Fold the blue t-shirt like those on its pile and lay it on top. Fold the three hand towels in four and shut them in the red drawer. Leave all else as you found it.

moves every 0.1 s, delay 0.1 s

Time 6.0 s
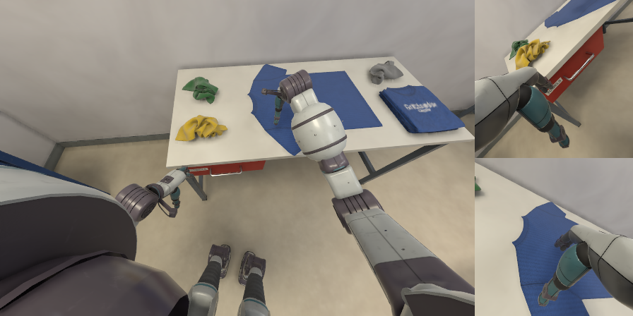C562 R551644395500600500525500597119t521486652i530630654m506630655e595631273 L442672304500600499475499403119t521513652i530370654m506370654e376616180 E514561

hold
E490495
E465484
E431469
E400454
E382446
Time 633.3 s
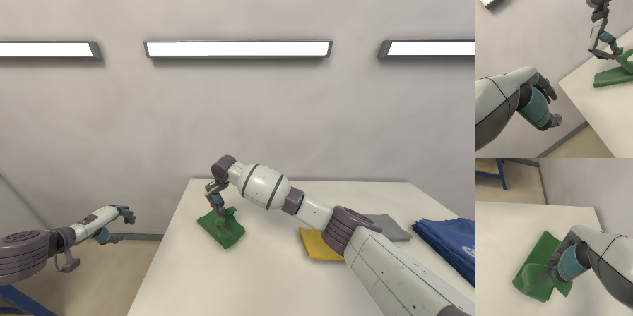C530 R480650384528593475431537562000t521541654i530560654m510562654e580602323 L395632347507593537482538409037t521471653i530413654m506413655e329538219 E500530

R487511510496500496500
R485514513496500495500
R485516514496500494500
R485516514496500494500
R486517513495500494500
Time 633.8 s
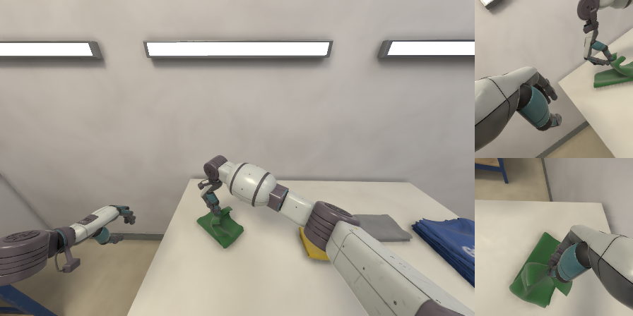C530 R474656389535588468434547559000t521541654i530560654m510562654e565600326 L395632347507593537482538409037t521471653i530413654m506413655e329538219 E500530

R487518512495499494500
R487519511495499493500e457488504
R487519510495500493500e455484504
R490516508496500494500e460485502
R493512506497500496500e470488500
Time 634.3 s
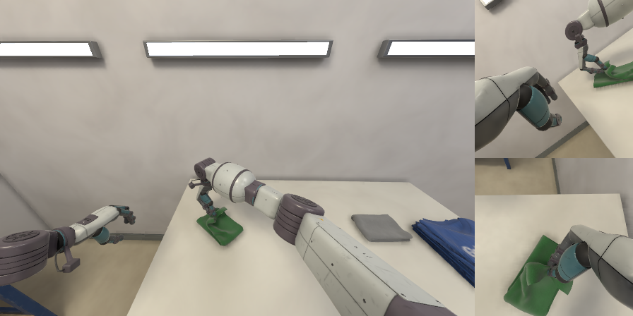C530 R467666395545579459441561553000t521541654i529560654m510562654e541594329 L395632347507593537482538409037t521471653i530413654m506413655e328538219 E500530

R497506503e485494500 Le500504498
hold
hold
hold
hold
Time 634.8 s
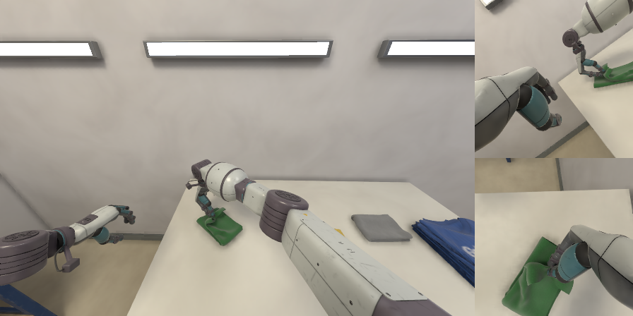C530 R466668397548577457443564551000t521541654i529560654m510562654e533591329 L395632347507593537482538409037t521471653i530413654m506413655e328539219 E500530

hold
Rt504534486i499482491m497491495
Rt501513495i500503499m497506499
Rt500491499i500522501m498519500
Rt500483500i500525501m499523500
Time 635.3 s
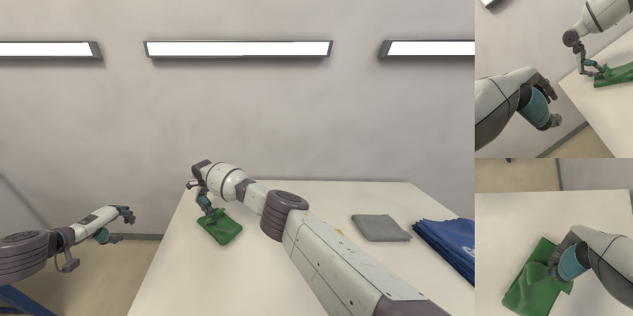C530 R466669397548577457443564551000t521542653i530562654m507563654e533591329 L395632347507593537482538409037t521471653i530413654m506413655e328539219 E500530

Rt500479501i500523499m499520500
Rt500489500i500514499m499513500
Rt500497500i500506500
Ri500501501m500502501
hold
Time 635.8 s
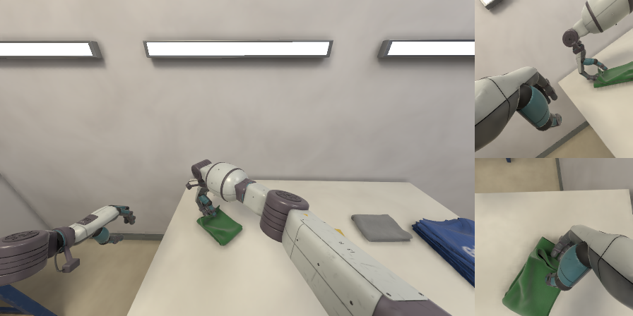C530 R466669397548577457443564551046t521525653i530591654m506591654e533591329 L395632347507593537482538409037t521471653i530413654m506413655e328539219 E500530

Ri500499500
hold
hold
hold
R500498500502500502500
